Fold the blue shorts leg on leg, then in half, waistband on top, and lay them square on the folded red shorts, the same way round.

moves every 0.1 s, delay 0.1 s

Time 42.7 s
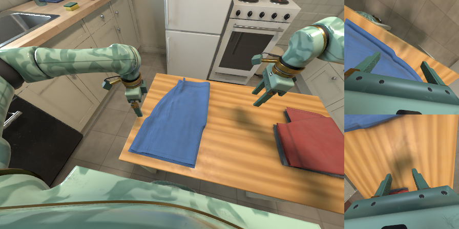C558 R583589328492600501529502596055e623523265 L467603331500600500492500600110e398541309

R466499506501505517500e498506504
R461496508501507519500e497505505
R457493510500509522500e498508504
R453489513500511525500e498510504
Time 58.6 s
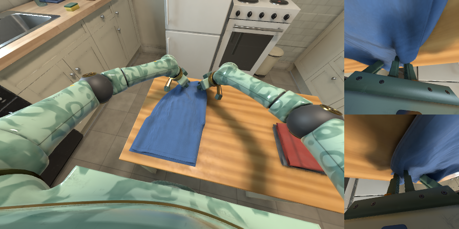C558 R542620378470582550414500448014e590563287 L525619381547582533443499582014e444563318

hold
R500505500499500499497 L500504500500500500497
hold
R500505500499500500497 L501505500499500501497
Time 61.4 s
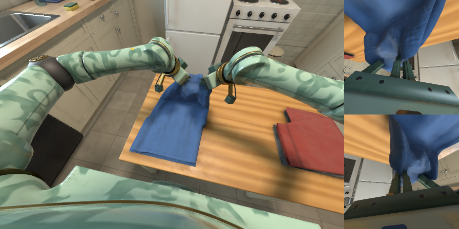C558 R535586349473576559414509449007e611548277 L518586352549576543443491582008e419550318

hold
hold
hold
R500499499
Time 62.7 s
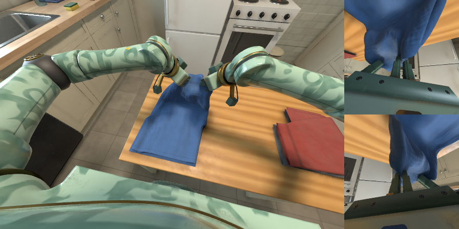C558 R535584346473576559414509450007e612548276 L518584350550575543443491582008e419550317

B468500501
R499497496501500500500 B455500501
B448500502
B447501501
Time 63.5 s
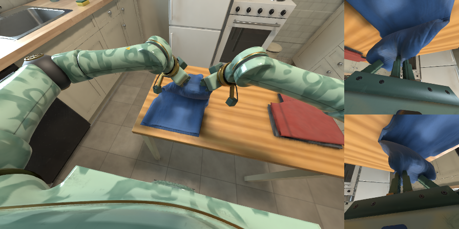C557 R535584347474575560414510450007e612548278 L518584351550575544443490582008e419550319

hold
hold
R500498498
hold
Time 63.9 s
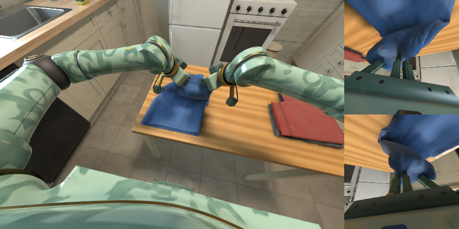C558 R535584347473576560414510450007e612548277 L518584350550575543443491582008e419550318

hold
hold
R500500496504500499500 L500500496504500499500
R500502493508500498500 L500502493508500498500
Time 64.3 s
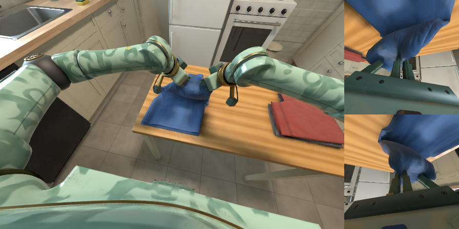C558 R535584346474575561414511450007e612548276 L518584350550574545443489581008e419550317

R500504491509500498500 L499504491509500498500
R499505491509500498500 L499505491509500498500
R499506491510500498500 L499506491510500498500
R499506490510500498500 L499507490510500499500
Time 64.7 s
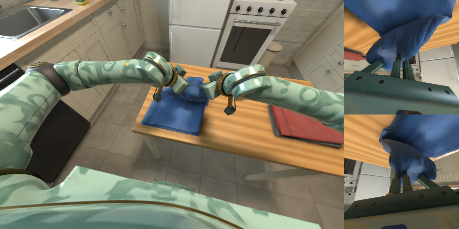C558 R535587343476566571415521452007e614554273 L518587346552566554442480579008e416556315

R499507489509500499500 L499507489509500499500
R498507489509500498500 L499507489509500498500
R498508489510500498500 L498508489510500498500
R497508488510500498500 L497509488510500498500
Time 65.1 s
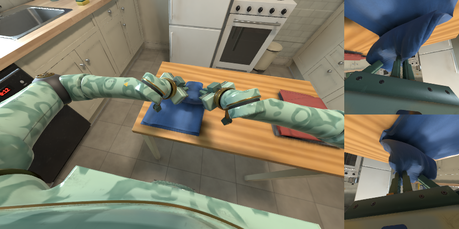C558 R534590338478556580415529456007e615561269 L517590342554556563442471576008e415563312

R498510487509500498500 L497510487509500498500
R497511486509500498500 L498511486509500498500
R497512486510500498500 L497512485510501498500
R496513485509500498500 L497512485510501498500
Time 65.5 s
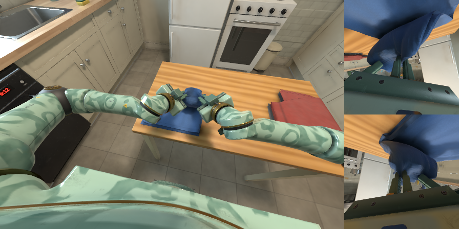C558 R533595333479545587416538460007e614569264 L516595336556545570441463572007e413571307

R496513485508500498500e498516490 L497512485508500498500
R496513484507500499500e498514490 L497513485507500499500
R496512484506500499500 L497513484506500499500
R496513484505500499500 L496513484505500499500
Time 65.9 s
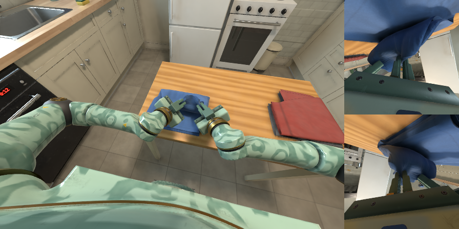C558 R532600326480536591417543465007e613576260 L515600330557536574440456567007e412578302

R496514484505500499500 L496514483505500499500e498511490
R497513485504500499500 L497513485504500499500
R498508490503500499500 L498508490503500499500
hold
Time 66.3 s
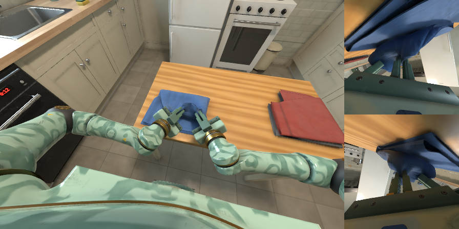C558 R530606321481531593418546467007e612581256 L513606325557531576439454565007e411582298

hold
hold
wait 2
R501499501
hold
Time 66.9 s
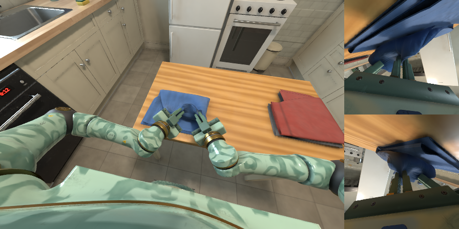C558 R530606321481531593418547467007e612581256 L513606324557531576439454565007e411582298

R500500500
hold
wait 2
R500500498 L500501498
R499502496 L500502496
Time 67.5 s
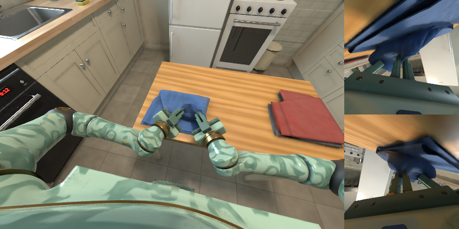C558 R530606321481531593418547467007e612581255 L513606324557531576439454565007e411582298

R499503495501500500500 L499503495501500500500
R499503495 L499503495
R499503494501500500500 L499503496501500500500
R499502494 L500502496502500500500
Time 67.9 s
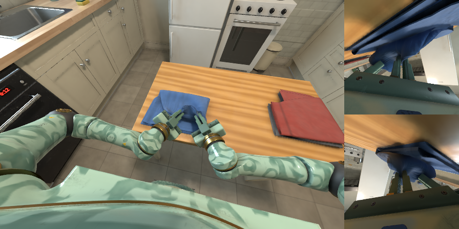C558 R530607319481530593418547468007e611582254 L513607323557530576439453564007e411583297

R499503495501500499500 L499503495
R499503495 L499503495
R498503495502500500500 L499503495501500500500
R499503495502500500500 L499503495502500500500
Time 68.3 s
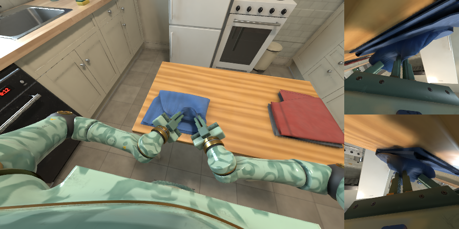C558 R530609317481529594418548468007e611584253 L512609321557529577439452563007e411585295

R499503496 L499503495
R499502496502500499500e499500501 L499503495502500499500
R499503495 L499503496
R499503495502500500500 L499503496502500500500
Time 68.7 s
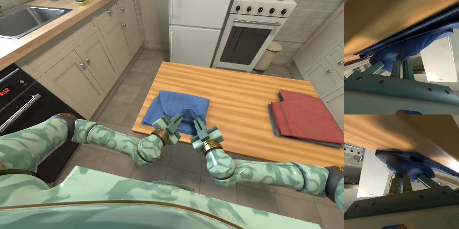C558 R529610315481526595418549470007e610584252 L512610319557526578439451562007e411586294

R499503495502500500500 L500503495502500500500
R499503495502500499500 L500502495502500500500
R499502496 L499502496
hold
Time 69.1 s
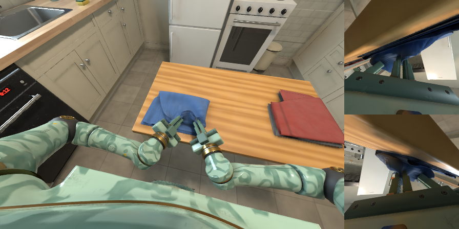C558 R529612314481524595419551471007e610586251 L512612318557524578439449561007e411587293

hold
hold
hold
R500500500500500500525 L500499499500500499525
hold
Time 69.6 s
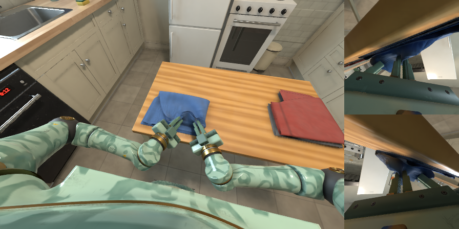C558 R529612313481524595419551471018e610586251 L512612317557524578439450561024e411588293

hold
L500500500
R501499497 L498500499
R504498489499500501500 L492498492499500500500
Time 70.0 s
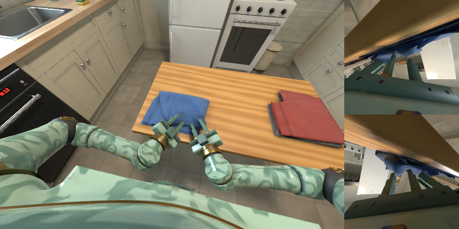C558 R529612313481524595419551471032e610586251 L511612317557524578438450561032e411588292

R508498482497500501500 L485498487497500501500e486495496
R514499482495500501500 L479498488495500501500e481490497
R519500486493500502500 L477499494493500501500
R521500489492500502500 L476500498493500501500
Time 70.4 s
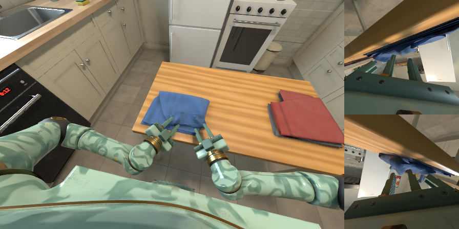C558 R534612306480530593418547468032e616582245 L503611313557530576439453564032e403584291

R520500490492499503500 L478501501492501501500
R518500493492499506500e521477491 L481501503490501499500
R517500496491498508500 L484500505488502496500
R515500498490498509500 L486500506487502495500
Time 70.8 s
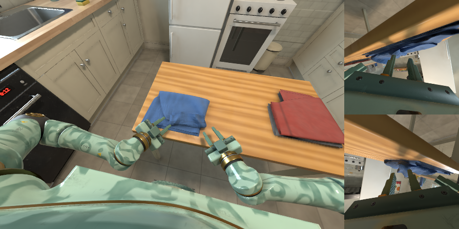C558 R542611303476540588415536461032e625573241 L495612314559540570440464571032e393575290

R514500500490498510500 L487500507487502495500
R514499501491498510500 L488499507487502495500
R513499502491498510500 L490499507487502495500
R511498503490498510500 L492499507487502495500e487476500
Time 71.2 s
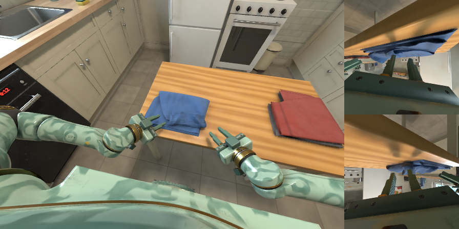C558 R548611304467548581413517454032e631562235 L490611317564548559440483578032e385565289

R509498505490498509500 L493498507488502496500e490477502
R507498506490499506500 L494498507488501498500
R506498507489500503500 L494498508489500502500
R506497507488501499500 L495496510490499506500
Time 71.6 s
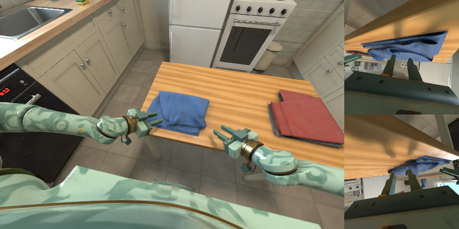C558 R552611306460556573412501452032e634555235 L487611320567556549441499581032e382556290

R507496508488502496500 L496496510491498509500
R507495509488502494500 L497495510491498510500
R507494509488502493500e498480523 L496493511491497511500
R507492510487502493500 L497492512491497511500
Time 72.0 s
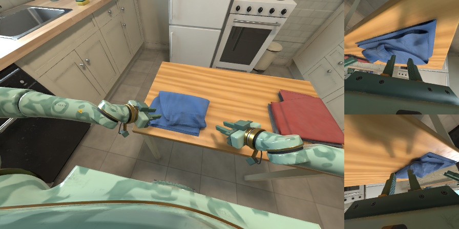C558 R555609310467571563411499454032e634548243 L486609325556571543438501579032e385549297

R507491511487503494500 L498491513491498511500
R507490512487503494500 L499489514491498511500
R508489512487503494500 L499488514491497511500
R508487513487502494500 L499487515491497511500e521474519
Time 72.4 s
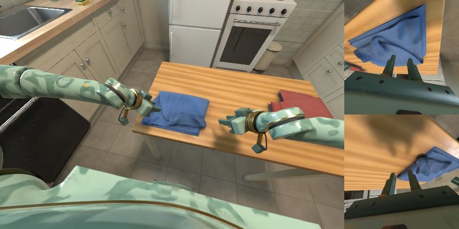C558 R558604315476584549409499458032e631539252 L485604331542584535436501577032e392541305

R507486513487502494500 L500486516491497511500
R507485514488503493500 L502485516491497511500
R506486513489503494500 L502486514491498509500
R504491508493501497500 L501491508495499505500
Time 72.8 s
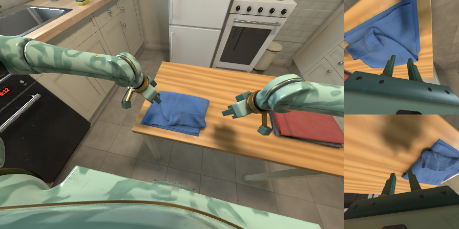C558 R561598321486593533408500461032e626530261 L486598338527593524433500574032e401530311

L500496502498499502500
L500499499
hold
hold
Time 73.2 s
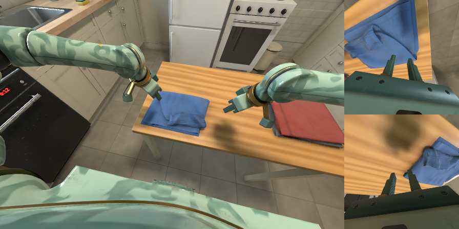C558 R561598322486594532408500461032e626529262 L486598338525594523432500574032e402529312

hold
R499500499
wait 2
R498500501499501500540 L500499501500501500528
R489500508496504499540 L498498507499506502500
R479501516493508498540 L496498513498511504500
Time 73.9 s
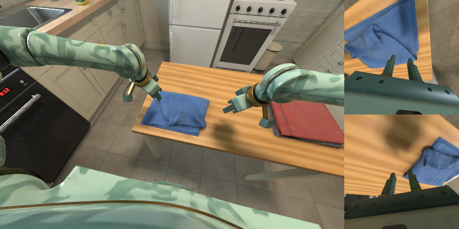C558 R560598322487594531407499462049e623528266 L486598339526594523434500575052e402529312

R474502520491509497521 L495498516497513505500
R475502519491509497500 L495497516497514505500
R477502517491509497500 L496496514497514505500
R478502515492510498500 L496497513497513505500
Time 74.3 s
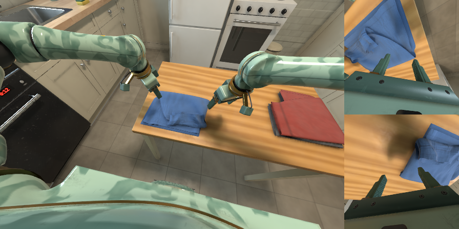C558 R550599330494598519403499475085e608525281 L484596346523596514450499586060e405529314

R479503514492510498500 L496498513498513505500
R480504512491509498500 L495499513498514505500
R481505509491509498500 L495499512498513505500
R482505508491510499500 L495499511498512504500
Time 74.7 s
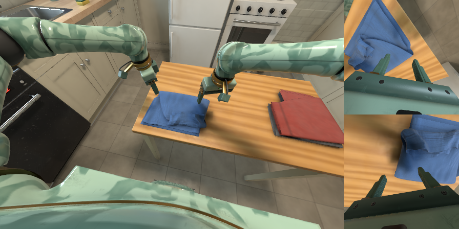C558 R541601336499600506401499489085e594525290 L482596351517598506468500595060e409529316

R482506507490510500500 L495499511499512504500
R481507507490510501500 L495500511500512504500
R482509506490510501500 L496500510500511505500
R484510505490510501500 L496499509500511505500
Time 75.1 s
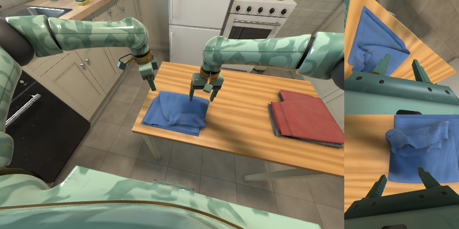C558 R533604339499600491400499504085e581530295 L480596356512599502486500599060e413530317

R487511503490510501500 L496499508500511504500
R489512501491510500500 L497499507500511504500
R493513499493508500500 L498500506500512504500
R496515498496505500500 L500500505500513504500
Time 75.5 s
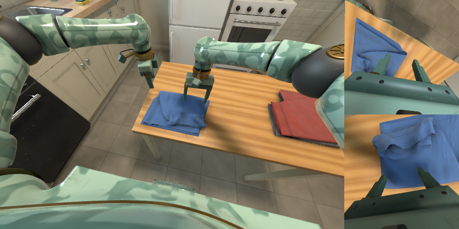C558 R527609340495597477402500519085e571536297 L479596360506600500502499600060e417530319

R497517495 L500499503500514505500
R497517493 L501499502500513504500
R499511494500500500500 L501499501501508502500
hold
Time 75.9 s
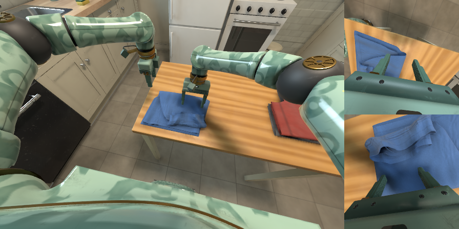C558 R526616338495597475402500522085e570540297 L479596362501600500521500598060e420531320

R500500499
hold
hold
R498500492
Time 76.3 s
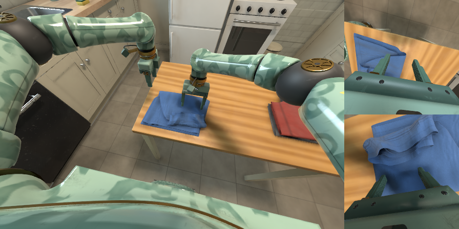C558 R526617338495597474402500522085e571540297 L479596362500600500522499597060e420531320

R496500484e510492499
R495500480e512492498
R495500480500500501500e511493498
R495500480
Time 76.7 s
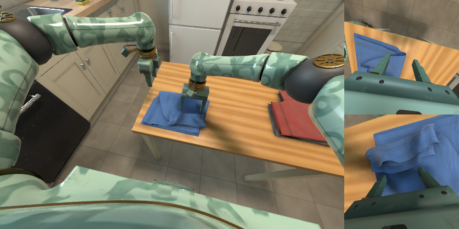C558 R524617331494597475402500522085e575538297 L479596362500600500522499598060e420531320

R495500481
R496499481
R496499480
R496499480
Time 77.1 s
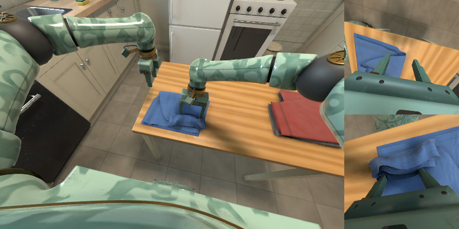C558 R522617323494597475402500522085e579535296 L479596362500600500522500598060e420531320

R495499480
R495499480
R496500480
R495500481
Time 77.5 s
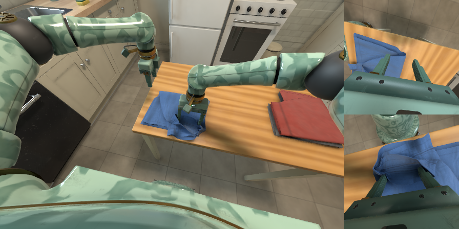C558 R521617315494597475402500522085e581534295 L479596362500600500522499598060e420531320

R495499481
R495498480
R495498480
R495498481
